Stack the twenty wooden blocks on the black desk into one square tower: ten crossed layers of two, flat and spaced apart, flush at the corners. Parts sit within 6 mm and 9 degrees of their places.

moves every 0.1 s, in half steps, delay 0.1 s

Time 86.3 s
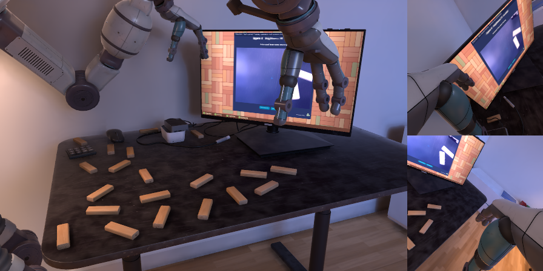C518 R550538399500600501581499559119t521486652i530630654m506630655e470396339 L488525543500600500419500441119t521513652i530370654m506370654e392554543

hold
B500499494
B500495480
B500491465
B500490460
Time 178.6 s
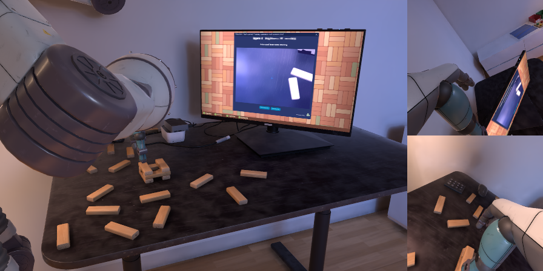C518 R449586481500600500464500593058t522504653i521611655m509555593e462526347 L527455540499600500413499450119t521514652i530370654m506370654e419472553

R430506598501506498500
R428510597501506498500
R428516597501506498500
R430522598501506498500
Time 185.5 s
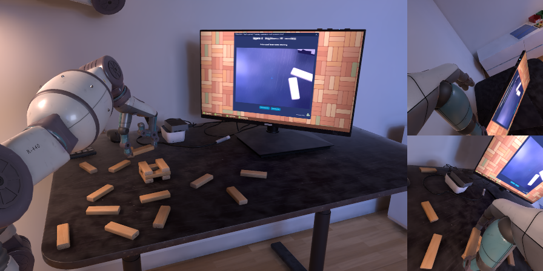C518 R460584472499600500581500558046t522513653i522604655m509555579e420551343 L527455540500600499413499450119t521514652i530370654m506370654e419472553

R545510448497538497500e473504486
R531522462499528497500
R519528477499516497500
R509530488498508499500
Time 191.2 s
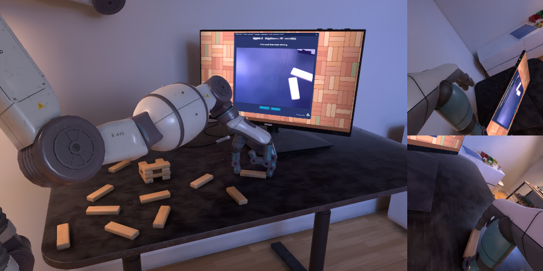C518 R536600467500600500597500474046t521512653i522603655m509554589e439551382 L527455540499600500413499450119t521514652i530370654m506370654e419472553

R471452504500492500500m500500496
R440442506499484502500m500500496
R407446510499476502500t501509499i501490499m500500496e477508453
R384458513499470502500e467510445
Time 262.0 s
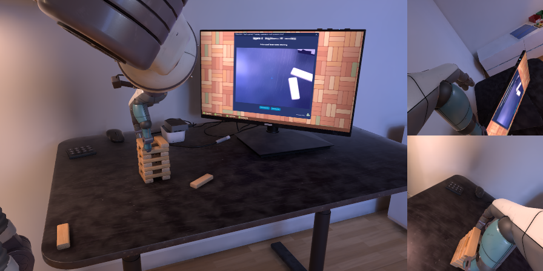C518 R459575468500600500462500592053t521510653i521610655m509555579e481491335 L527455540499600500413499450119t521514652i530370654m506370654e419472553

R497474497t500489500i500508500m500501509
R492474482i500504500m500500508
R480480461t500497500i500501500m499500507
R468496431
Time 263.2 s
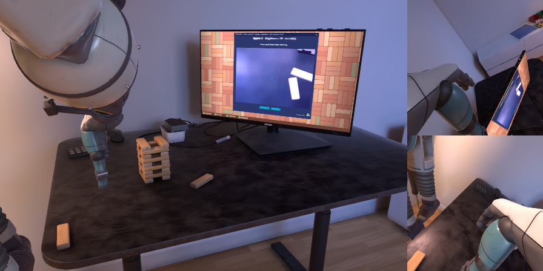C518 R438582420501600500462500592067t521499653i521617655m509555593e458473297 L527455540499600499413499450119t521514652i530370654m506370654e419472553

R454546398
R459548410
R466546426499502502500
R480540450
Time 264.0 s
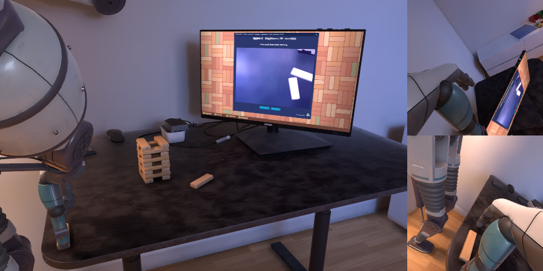C518 R428596397500600500463500593067t521499653i521617655m509555593e450466289 L527455540499600500413499450119t521514652i530370654m506370654e419472553

hold
R499510497t500502500i500498500
R498518495t500506500i500495500
R498520495i500495500
R499516497t500506500i500495500
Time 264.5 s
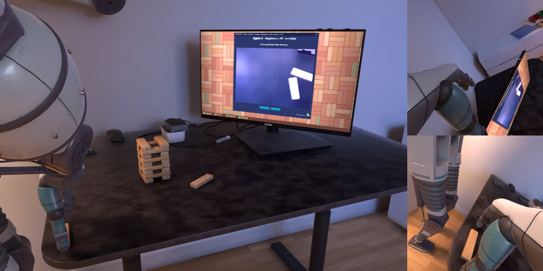C518 R427599396500600500463500593060t521503653i521612655m509555593e451467290 L527455540499600500413499450119t521514652i530370654m506370654e419472553

R500512500t500505500i500495500
R500506500t500505500i500495500
R500502500t500505500i500495500
Rt500505500i500495500
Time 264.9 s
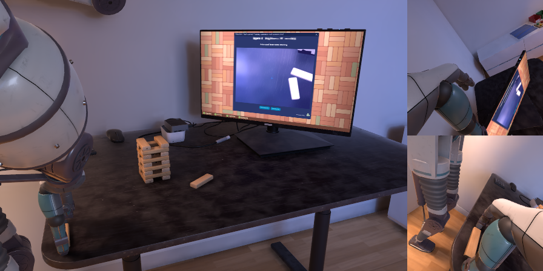C518 R427601396500600500463500593052t522508653i521607655m509555593e451468290 L527455540499600500413499450119t521514652i530370654m506370654e419472553

Rt500505500i500495500
Rt500505500i500495500
R500498500t500502500i500498500
Rt500505500i501494500m500500498
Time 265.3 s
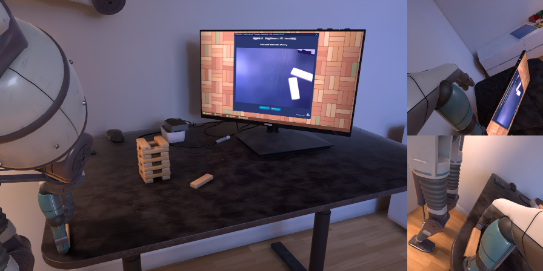C518 R427601396500600500463500593047t522512653i521604655m509555593e451468290 L527455540499600500413499450119t521514652i530370654m506370654e419472553

Rt500509500i501491500m500499496
Ri501490500
R500498500t501511500i501490500m500500496
R500486500m500500496
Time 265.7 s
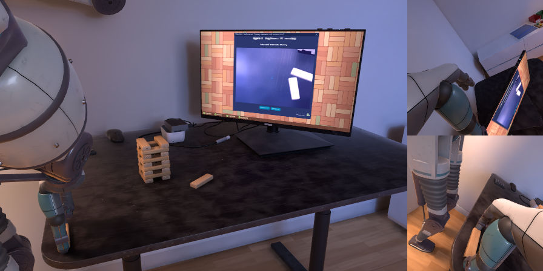C518 R427600396500600500463500593046t521512653i522603655m509554588e451468290 L527455540499600500413499450119t521514652i530370654m506370654e419472553

R503470503m500500496
R512446519500512500500m500500496
R520430537500524500500
R528434551498534499500m500500496
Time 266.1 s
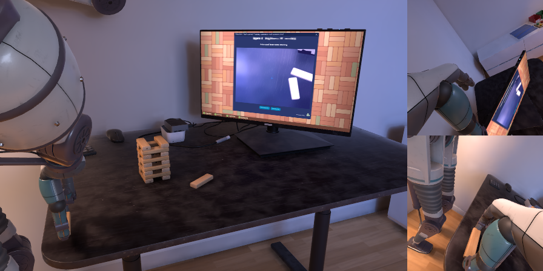C518 R430590400500600500471500596046t522513653i522603655m509554583e449463288 L527455540499600500413499450119t521514652i530370654m506370654e419472553

R534448559498538499500
R539454568501544498500m500501497e500524506
R544458576501550498500
R549460582501554498500
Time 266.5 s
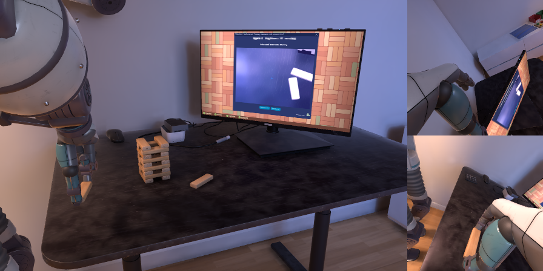C518 R438579414499600499502501600046t522513653i522603655m509555580e450467289 L527455540499600500413499450119t521514652i530370654m506370654e419472553

R551462587501556496500m500501499
R551466587501558496500
R552470590501560496500
R552474590501560498500
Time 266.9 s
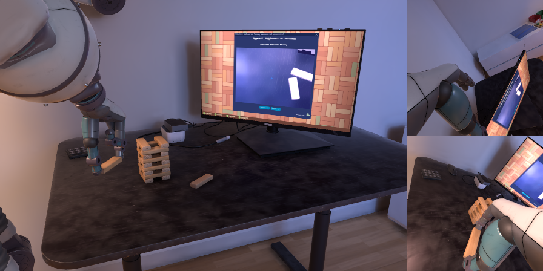C518 R449572432499600500543500590047t522513653i522603655m509556579e453484297 L527455540499600500413499450119t521514652i530370654m506370654e419472553

R550478589499558497500
R548482588500556496500
R547488586500556496500e516620613
R545492581499552497500e513606616
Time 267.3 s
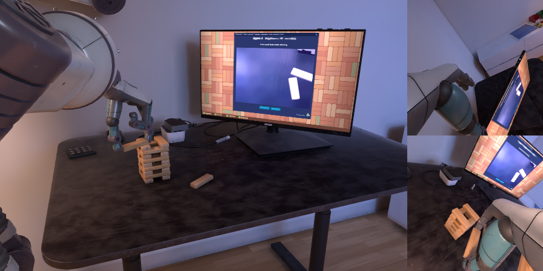C518 R459568450499600501576500565047t522513653i522603655m509556579e457509317 L527455540499600500413499450119t521514652i530370654m506370654e419472553

R540498572499546497500e507590609
R530506558499536497500
R520522539497524497500
R511528523497514497500
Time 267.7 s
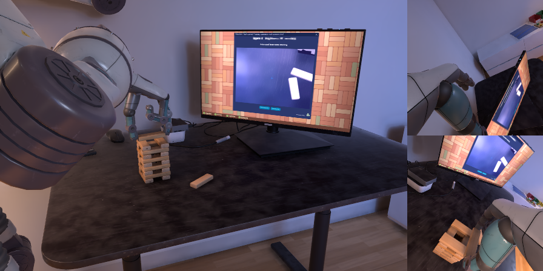C518 R466569463499600501591500541047t522513653i522603655m509556579e457524335 L527455540499600499413499450119t521514652i530370654m506370654e419472553

R505526510
R499520502
R498510499500500500500
R498504499
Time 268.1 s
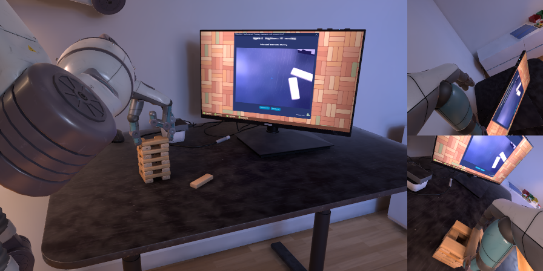C518 R467572464500600500592500539047t522513653i522603655m509556579e456527337 L527455540499600500413499450119t521514652i530370654m506370654e419472553

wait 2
R500500500t500506500i500494500
Rt500501500i500499500
Rt500499500i500501500
hold
Rt500499500i500501500
Rt500499500
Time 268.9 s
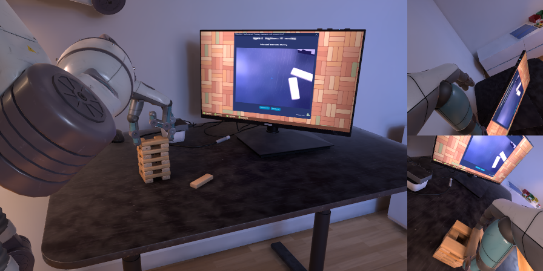C518 R467572464500600500592500539050t522511653i521606655m509556579e456527337 L527455540499600500413499450119t521514652i530370654m506370654e419472553

R500498500t500496500i500504500
R500494500t500492500i500508500m500499506
R500482500t500490500i500510500m500498509
R504472500500498500500t500491500m500498509
R525470496500488500500t500495500m500500507
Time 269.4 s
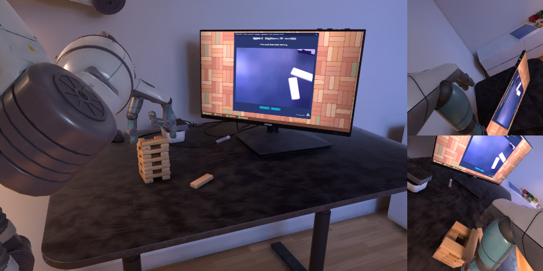C518 R467569464500600500592500539063t522501654i521615655m509554587e457526337 L527455540499600500413499450119t521514652i530370654m506370654e419472553

R550482491500478500500m500500505
R583506484499464502500i500501500e535426447
R604536479499456502500m500500502e531418439
R608562478501454503500e521432448
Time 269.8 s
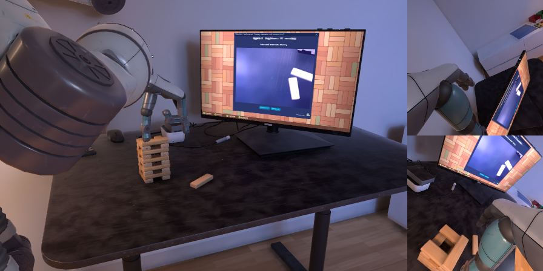C518 R485572461500600498578501563066t522499653i521617655m509554592e463513329 L527455540499600500413499450119t521514652i530370654m506370654e419472553

R596584482504458501500e510456467
R571600486504470501500e500486487
R548600490503482499500e496506500
R522582493502490501500e492516505
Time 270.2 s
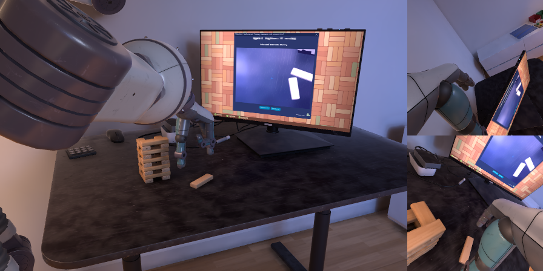C518 R499592458500600499563501577066t521499654i521617655m509554593e465509326 L527455540499600500413499450119t521514652i530370654m506370654e419472553

R508552496e492516504
R503522499
R500510500
R500502500501500498500
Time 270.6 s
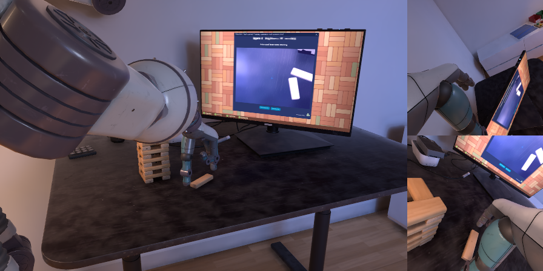C518 R499596458500600500563500578066t521499654i521617655m509554593e464511327 L527455540499600500413499450119t521514652i530370654m506370654e419472553

hold
hold
R502508501i500499500
R503514499t500504500i500496500
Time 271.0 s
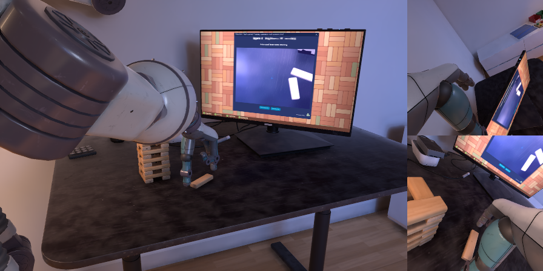C518 R499597458500600500563500578066t521499654i521617655m509554593e463511327 L527455540499600500413499450119t521514652i530370654m506370654e419472553

R503516499i500496500
R503516499i500496500
R500512500t500503500i500496500
R500508500t500503500i500496500
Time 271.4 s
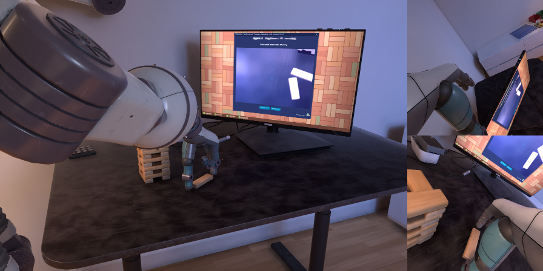C518 R500600458500600500563500578059t522503654i522612655m509554593e463513327 L527455540499600500413499450119t521514652i530370654m506370654e419472553

R500502500t500503500i500496500
Rt500503500i500495500
Rt500503500i500495500
R501500498t500503500i500495500
Rt500503500i500495500
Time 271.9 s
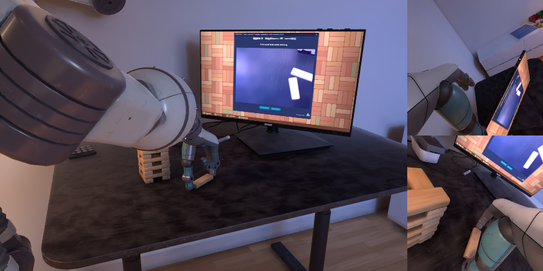C518 R500600458501600500563500578053t522507654i521607655m509554593e463513327 L527455540499600500413499450119t521514652i530370654m506370654e419472553

R500500500t500503500i500495500
Rt500503500i500495500
Rt499504500i500495500
R500498500t499501500i500498500
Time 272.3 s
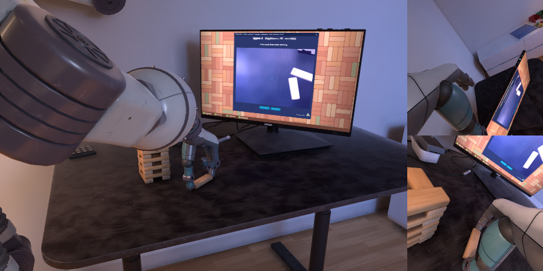C518 R500600458500600500563500578048t522510653i521603655m509554593e463513327 L527455540499600500413499450119t521514652i530370654m506370654e419472553

R500486500t500504500i501495500m500500498
R499468502500502500500t501508500i501492500m500499496
R490440505500506500500t501509500i501491500
R476418508498512499500t501510500i501490500m500500496
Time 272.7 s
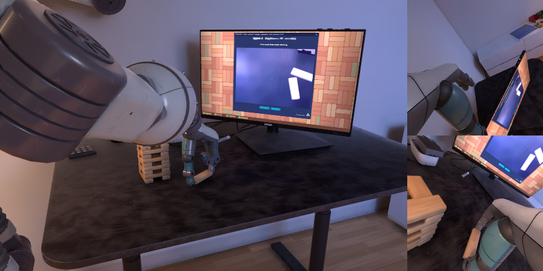C518 R498591458501600500565500576047t522511654i521602655m509553589e463511326 L527455540499600500413499450119t521514652i530370654m506370654e419472553

R459400513496520499500m500500496e506492500
R445392516496528499500m500500496e507500511
R432396522498532499500t500510499m500500496e505518527
R421410529498534499500e504538548
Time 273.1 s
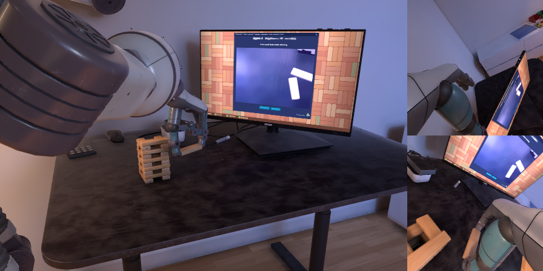C518 R488571461501600499577500563046t522511654i522601655m509554585e464511328 L527455540500600500413499450119t521514652i530370654m506370654e419471553

R408442541498532499500m500500496e496562573
R406470553500530500500e487578593
R412502553500526500500e479580592
R429524548500520500500t501510500m500501498e473568580
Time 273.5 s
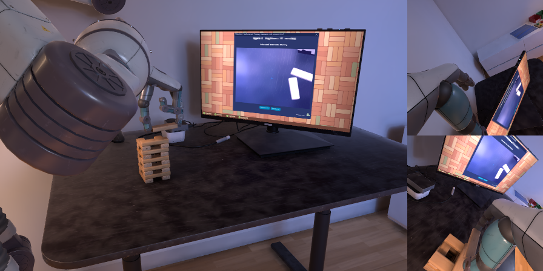C518 R469564471500600500589500545046t522511653i522601655m509554581e461525343 L527455540499600500413499450119t521514652i530370654m506370654e419472553

R453536536500512500500
R473538522498506499500
R486536508m500501499
R495524502
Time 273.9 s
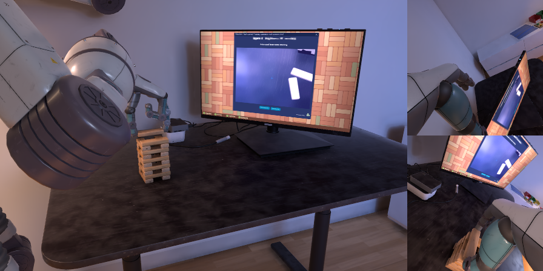C518 R462571476501600499592500539047t522511653i522601655m509555579e457533351 L527455540499600499413499450119t521514652i530370654m506370654e419472553

hold
hold
hold
R500502500
Rt500507500i500493499
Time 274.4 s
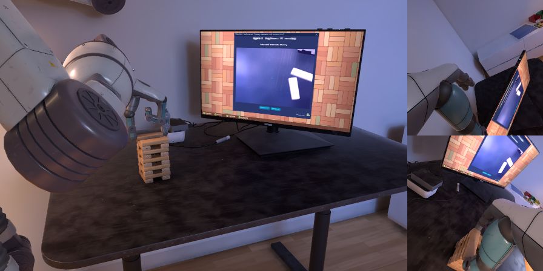C518 R462572476501600499592500540049t522510653i521603655m509555579e456533351 L527455540499600500413499450119t521514652i530370654m506370654e419472553

Rt500502500i500498500
R500500500t500499500i500501500
hold
Rt500499500i500501500
Rt500499500
Rt500497500i500503500
R500498500t500494500i500507500m500499504
R500492500t500492500i500510500m500499508
R500482500t500492500i500510500m500498509
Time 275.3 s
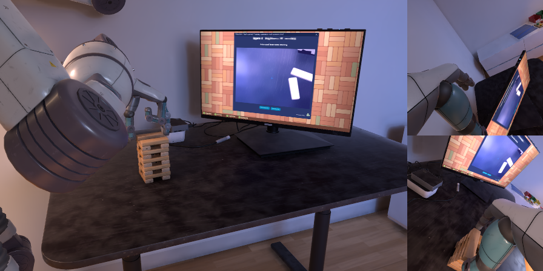C518 R462572476501600499592500540058t522504653i521610655m509554583e456533351 L527455540499600500413499450119t521514652i530370654m506370654e419472553

R501470503m500500508
R507452509m500500506e520490520
R516434521m500501504e530488534
R529416538e537486556
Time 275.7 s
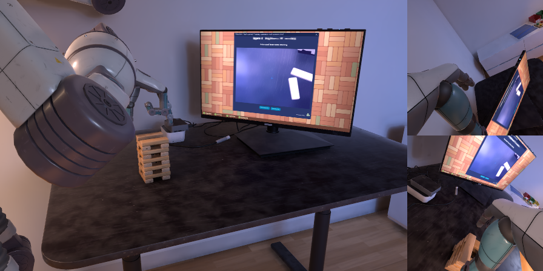C518 R464562478501600500592499540066t522499653i521616655m509554591e460531355 L527455540499600500413499450119t521514652i530370654m506370654e419472553

R537406550m500500501e543482573
R539408555e544478578
R537424550e536478571
R529450538e524484551
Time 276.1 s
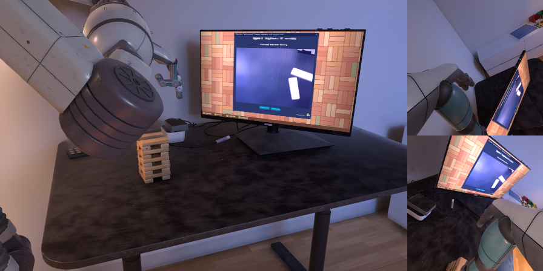C518 R472543489500600499592500540066t522499653i521616655m509554592e469527370 L527455540499600500413499450119t521514652i530370654m506370654e419472553

R519474524
R509494510
hold
hold
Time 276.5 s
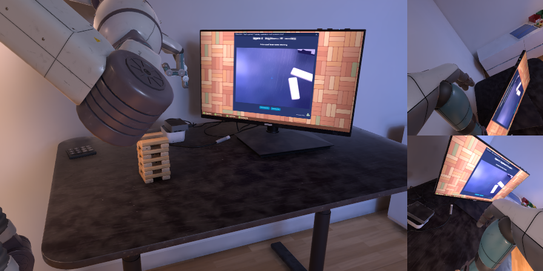C518 R474540492500600499592500540066t522499653i521616655m509554592e470526374 L527455540499600500413499450119t521514652i530370654m506370654e419472553

hold
hold
hold
hold
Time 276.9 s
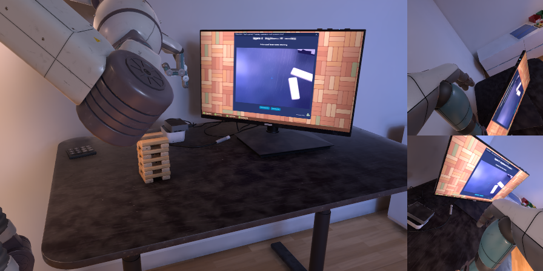C518 R474540492500600499592500540066t522499653i521616655m509554592e470526374 L527455540499600500413499450119t521514652i530370654m506370654e419472553

hold
hold
hold
hold
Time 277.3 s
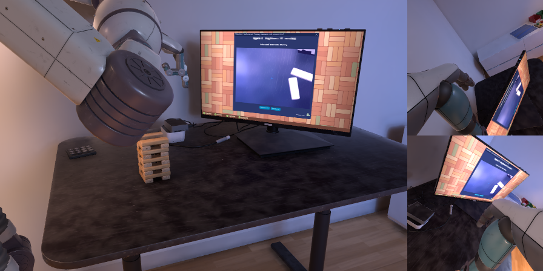C518 R474540492500600499592500540066t522499653i521616655m509554592e470526374 L527455540499600500413499450119t521514652i530370654m506370654e419472553

done
